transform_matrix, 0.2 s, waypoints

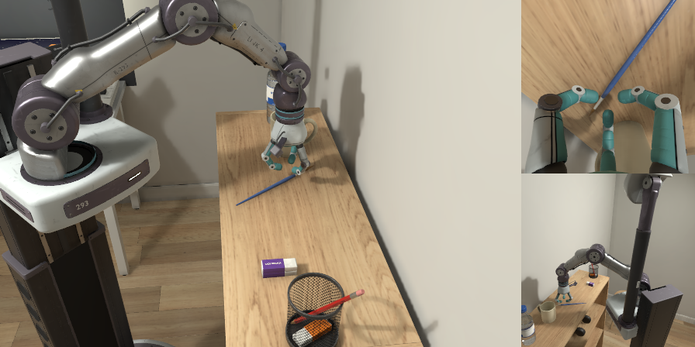R 308 380 1086, 1 1 -100, -98 18 -1, 27, tips 0 -20 112, 18 10 111, -18 10 111. Camera 798 -318 1679, -52 63 -58, 77 63 0
matrix: -0.185 -0.983 0.011 0.308 -0.983 0.185 0.015 0.380 -0.016 -0.009 -1.000 1.086; gripper: 0.027; thumb: 0.000 -0.020 0.112; index: 0.018 0.010 0.111; middle: -0.018 0.010 0.111

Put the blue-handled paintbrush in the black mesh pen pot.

matrix: -0.173 -0.985 -0.003 0.305 -0.985 0.173 -0.003 0.382 0.003 0.002 -1.000 1.086; gripper: 0.028; thumb: 0.000 -0.021 0.112; index: 0.018 0.011 0.111; middle: -0.018 0.011 0.111
